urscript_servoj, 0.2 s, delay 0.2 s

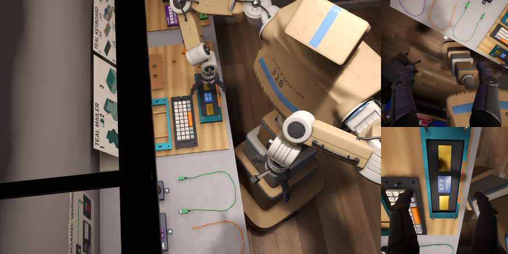R joints 69 59 -111 128 -64 -32 3, 200 -333 78, -1 0 -100, -87 49 1, 126, tips 0 -73 146, 0 72 147. L joints 142 22 -112 99 -84 47 -110, 353 207 472, 0 0 -100, 0 -100 0, 126, tips 0 75 146, 0 -74 147. Torso joints 623. Base. Camera 721 395 1633, -21 -37 -91, -83 56 -3
servoj([1.1960, 1.0317, -1.9415, 2.2409, -1.1157, -0.5664, 0.0584]) # right
rq_move(0) # right
set_thumb([0.000, -0.073, 0.146]) # right
set_index([0.000, 0.072, 0.147]) # right
servoj([2.4833, 0.3829, -1.9525, 1.7320, -1.4623, 0.8170, -1.9138]) # left
rq_move(0) # left
set_thumb([0.000, 0.075, 0.146]) # left
set_index([0.000, -0.074, 0.147]) # left
set_torso([0.623])
set_base([0.000, 0.000, 0.0000])

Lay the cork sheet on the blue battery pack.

servoj([1.2442, 1.2161, -1.8780, 2.1199, -1.0884, -0.4002, 0.1088]) # right
rq_move(64) # right
set_thumb([0.000, -0.056, 0.146]) # right
set_index([0.000, 0.052, 0.147]) # right
set_base([0.000, 0.000, -0.0001])
